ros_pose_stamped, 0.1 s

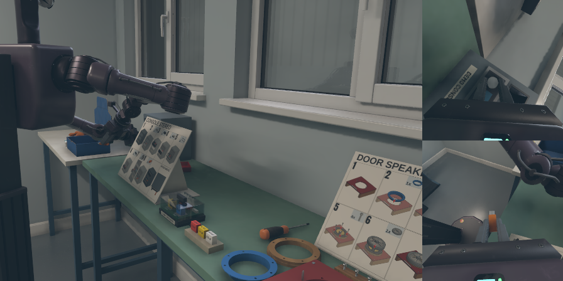R 371 -30 172, -4 67 -74, 100 5 0, 17. L 757 75 116, 96 -3 -27, 26 43 86, 25. Base. Camera -796 -1097 498, 88 42 -20, 44 -90 2
right_pose: {position: {x: 0.3715, y: -0.0297, z: 0.1717}, orientation: {x: -0.642, y: -0.678, z: -0.247, w: 0.261}}
right_gripper: {position: 0.0169}
left_pose: {position: {x: 0.7574, y: 0.0750, z: 0.1157}, orientation: {x: 0.431, y: 0.672, z: 0.311, w: 0.516}}
left_gripper: {position: 0.0249}
base: {forward: 0.0000, left: 0.0000, turn_left: 0.000}

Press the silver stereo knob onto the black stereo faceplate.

right_pose: {position: {x: 0.3717, y: -0.0299, z: 0.1716}, orientation: {x: -0.642, y: -0.678, z: -0.246, w: 0.261}}
right_gripper: {position: 0.0003}
left_pose: {position: {x: 0.7605, y: 0.0731, z: 0.1157}, orientation: {x: 0.431, y: 0.671, z: 0.311, w: 0.516}}
left_gripper: {position: 0.0004}
base: {forward: -0.0002, left: -0.0001, turn_left: 0.000}
